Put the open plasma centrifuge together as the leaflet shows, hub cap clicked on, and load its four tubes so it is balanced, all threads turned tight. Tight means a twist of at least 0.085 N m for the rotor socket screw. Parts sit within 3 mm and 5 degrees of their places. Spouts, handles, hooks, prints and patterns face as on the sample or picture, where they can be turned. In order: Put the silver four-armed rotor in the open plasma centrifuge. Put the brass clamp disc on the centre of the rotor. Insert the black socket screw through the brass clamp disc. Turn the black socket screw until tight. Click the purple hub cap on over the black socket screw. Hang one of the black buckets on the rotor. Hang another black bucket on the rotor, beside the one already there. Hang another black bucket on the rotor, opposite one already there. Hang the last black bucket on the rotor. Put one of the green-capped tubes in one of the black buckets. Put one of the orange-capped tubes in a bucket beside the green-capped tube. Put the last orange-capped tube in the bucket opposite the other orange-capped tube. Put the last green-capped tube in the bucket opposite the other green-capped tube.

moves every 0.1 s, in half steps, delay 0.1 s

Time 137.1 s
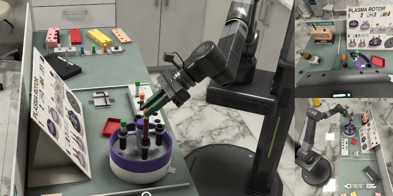C534 R506672485427565477470500595016e588607577

R501556503
R501562503
R501558503
R499546502
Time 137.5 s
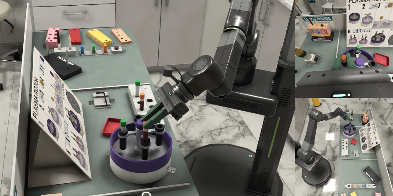C534 R506686485427565477470500595016e586611573

R501532503
R501514503
hold
hold
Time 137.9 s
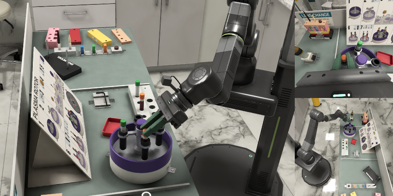C534 R506690485427565477470500595016e585612572

R499498502500500500511
hold
hold
hold
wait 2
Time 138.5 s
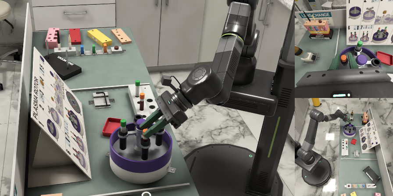C534 R506690485427565477470500595027e585612572

hold
hold
hold
R506480506
R513458510
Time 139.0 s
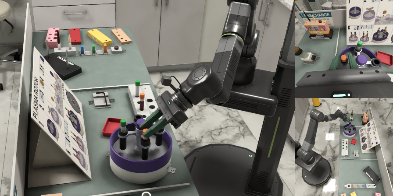C534 R506690485427565477470500595027e585612572

R520438521
R524432535500502500500
R520442560500504500500
R515462581500506500500
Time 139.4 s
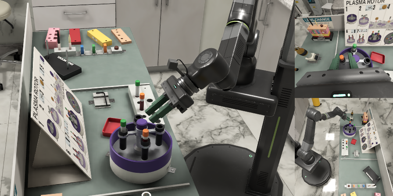C534 R510677491427564478471500596027e589606578

R506490596501508498500
R500510602501510498500
R496522606501510498500
R497524605500510500500
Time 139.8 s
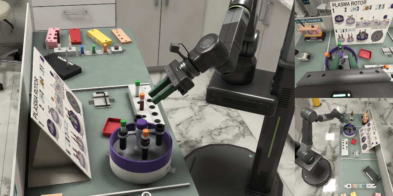C534 R512676511426565482476500597027e592596591

R495522604500510500500
R495522604501510498500
R496524606501510498500
R497524605499510497500
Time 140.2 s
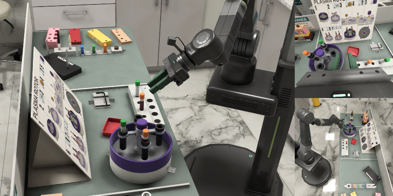C534 R511681533425565487483500599027e592591602

R498524603499510497500
R497524600500508500500
R493532587500508500500
R491540567501506498500
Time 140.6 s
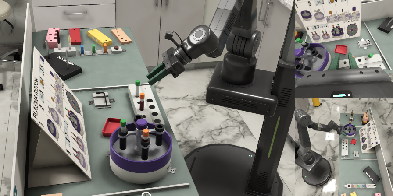C534 R510688556425566492490500599027e592587614

R487546541501504498500
R487544522
R489536507
R494524503
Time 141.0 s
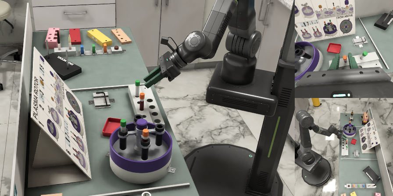C534 R507696561426566494492500600027e588588612

R496512502
hold
hold
hold
R497512501
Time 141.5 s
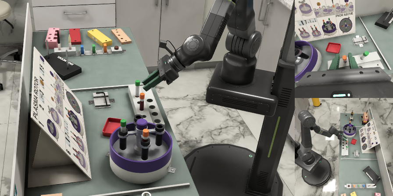C534 R506699561426566494492500600027e585590610

R492524502
R489532503
R489530503499500502500
R491528504
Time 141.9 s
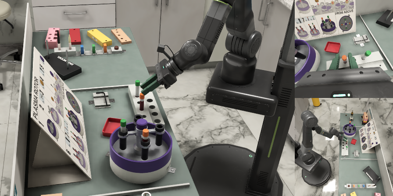C534 R504705562425566494492500600027e580592607

R492524502
R495514501
hold
hold
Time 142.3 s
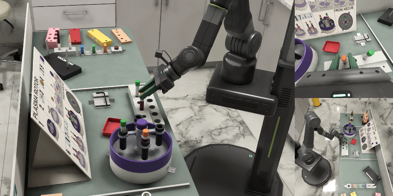C534 R503708562425566494492500600027e577594605

R502498501500500500486
R502500501
hold
hold
hold
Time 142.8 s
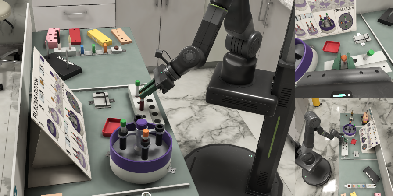C534 R503708561425566494492500600016e577594605

hold
R501478503
R501454503
R502430501
R502418497
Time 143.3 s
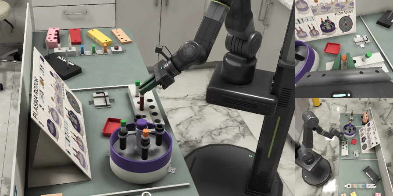C534 R503700562425566494492500600016e583591609

R501412487
R499412474
R497418454500498500500
R498426436500496500500
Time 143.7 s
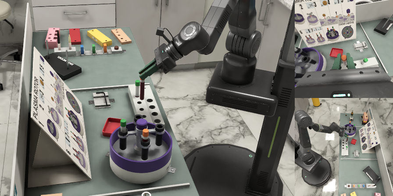C534 R503684557425566493491500600016e590587614

R495438421500494500500
R494450411500494500500
R495456405500494500500
R496458403499494502500
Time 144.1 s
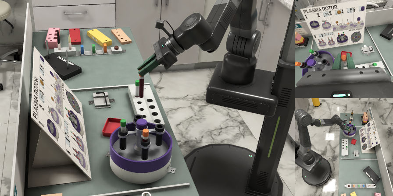C534 R502672540426567491488500599016e592588611

R495458405499492502500
R495464409
R497492426500494500500
R497520445
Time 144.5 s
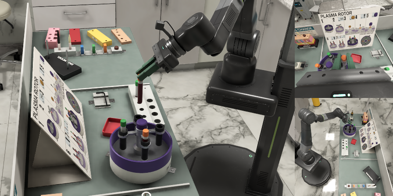C534 R501664519426566488483500599016e590592600

R497530473
R500528493
R501516503
hold
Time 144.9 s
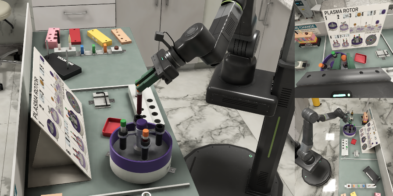C534 R501670514426566487482500598016e588596593

hold
hold
R499514502
R498530503499498502500
R498546503
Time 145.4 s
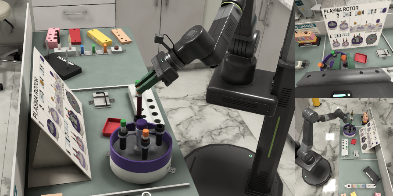C534 R500674514426566486481500598016e587597592

R499554502
R499560502
R499560502
R499546502
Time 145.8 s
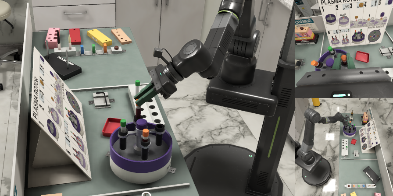C534 R500686514426566486481500598016e584600588

R501530503
R501512503
R501504503
hold
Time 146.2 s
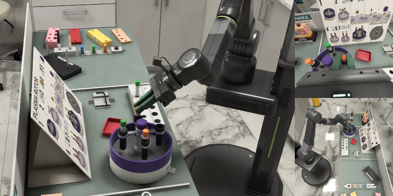C534 R500690514426566486481500598016e583601587

hold
R502500501500500500510
hold
hold
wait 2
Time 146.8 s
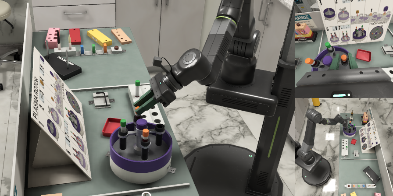C534 R500690514426566486481500598026e583601587

hold
hold
hold
hold
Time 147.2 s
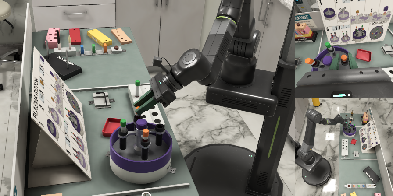C534 R500690514426566486481500598026e583601587

R507476504
R514454508
R520434521500502500500
R523430539500504500500
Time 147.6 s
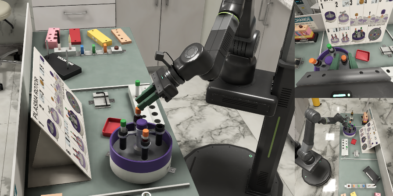C534 R503682515426566486481500598026e587598591

R521444568500508500500
R515470590500510500500
R505498603500512500500
R499518608499512497500
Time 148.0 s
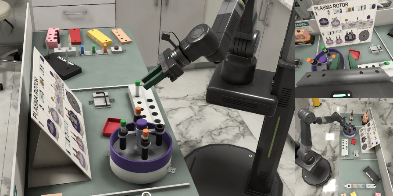C534 R506675530425566490487500599026e591592601

R499526608499512497500
R498526610500514500500
R498526610500514500500
R499528608501512498500
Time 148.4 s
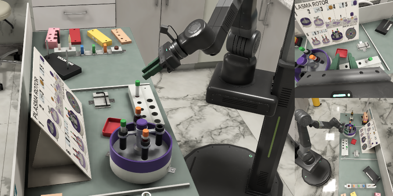C534 R506680553425566497496501600026e593588612

R501528609501512498500
R500528607500512500500
R497532593500512500500
R493542575501510498500
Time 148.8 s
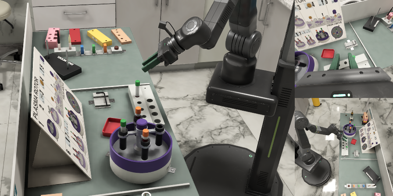C534 R505686575425566503505501600026e594585621

R490546550
R487546527500502500500
R488538512
R493528505
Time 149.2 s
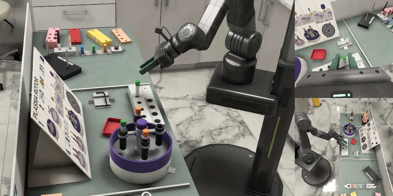C534 R503697584426567506508500600026e587587619

R498514503
hold
hold
hold
R496510500
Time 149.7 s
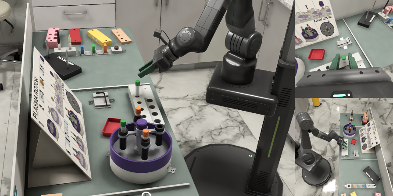C534 R502699584426567506508500600026e585587619

R491524499
R488532500
R488532500
R490528501
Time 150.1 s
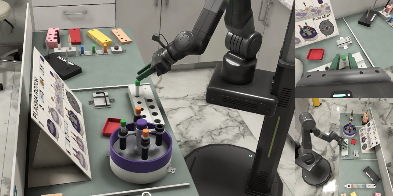C534 R501703584426567506508500600026e581589616

R494524503
R496512502
hold
hold
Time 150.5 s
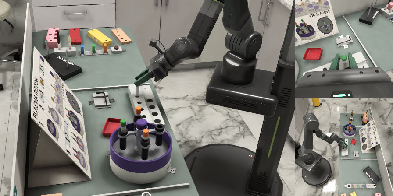C534 R499708584426567506508500600026e576592614

R501500503500500500487
hold
hold
R502498501
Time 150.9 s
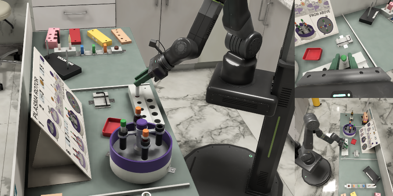C534 R499708584426567506508500600022e576592613

hold
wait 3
R501478503
R501454503
R503432502
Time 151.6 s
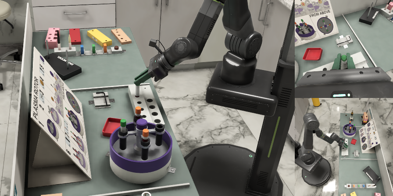C534 R499707584426567506508500600016e577591614

R503418495
R505412484
R508416470500498500500
R512426451502494501500
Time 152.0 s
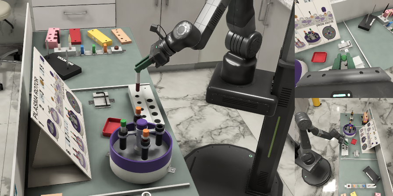C534 R499691582426567506508500600016e589586621

R516436433502492501500
R520452414500492500500
R522466406500492500500
R523472402500490500500
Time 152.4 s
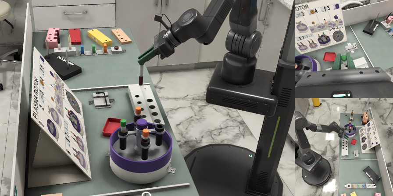C534 R503676566426567502502500600016e595585619

R524474400500490500500
R524474400499490502500
R523474402499490502500
R523474402498488499500
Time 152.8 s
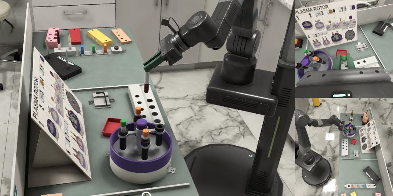C534 R507672547426567497496500600016e595587613

R523474402498488499500
R523474402500490500500
R524474400500490500500
R524476400500490500500
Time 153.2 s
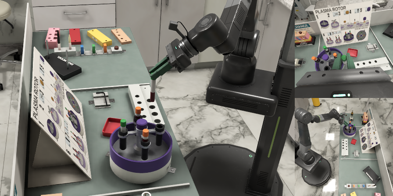C534 R513666523426567491487500599016e595591600

R522482406497490501500
R517506427497492501500
R512530451500494500500
R504538477500496500500
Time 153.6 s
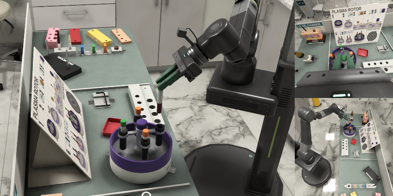C534 R517664506427567486482500598016e595595592

R501530494
R501516503
hold
hold
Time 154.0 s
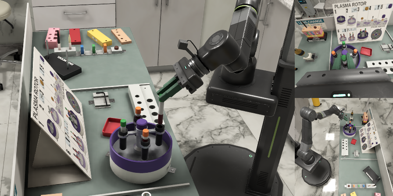C534 R517670502427567485480500598016e595597588

hold
R498512503
R498530503
R498548503
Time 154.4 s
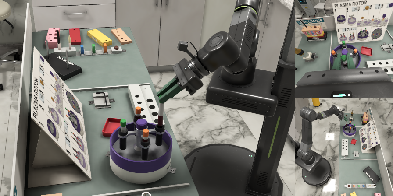C534 R517674502427567485480500598016e594598587

R501556503
R501558503
R501556503
R500546504
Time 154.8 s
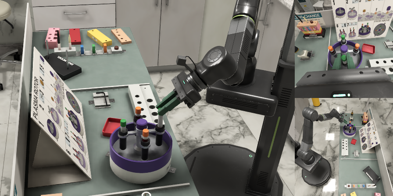C534 R517684502427567485480500598016e593600584

R499532502
R499516502
hold
hold
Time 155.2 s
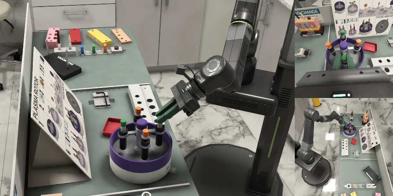C534 R517690502427567485480500598016e591603581

R501498503498500499511
hold
hold
hold
hold
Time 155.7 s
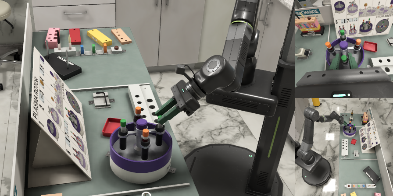C534 R517690502427567485480501598027e591603582

hold
R504480505
R510458506
R519434507
R524424507502500501523
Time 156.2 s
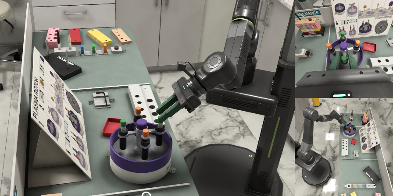C534 R518686503427567485480501598027e593601584

R533430508
R541446510500500500540
R547460511500500500540
R546468513500500500523
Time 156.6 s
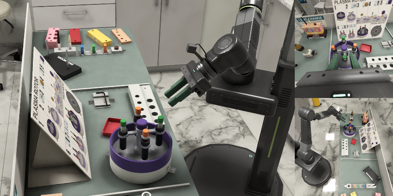C534 R525672504427567485480500598047e598596591

R534472509
R519478507
R509486505
hold
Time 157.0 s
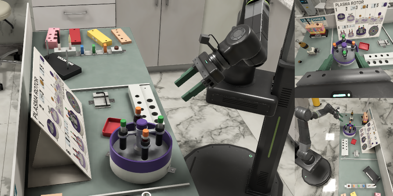C534 R533666506427567485480500598070e602593595

hold
hold
hold
hold
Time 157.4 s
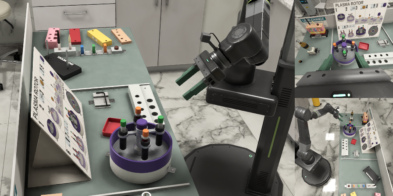C534 R533666506427567485480500598070e602593595

hold
hold
hold
hold
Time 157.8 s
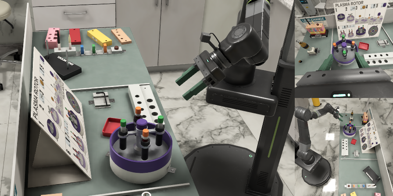C534 R533666506427567485480500598070e602593595

done
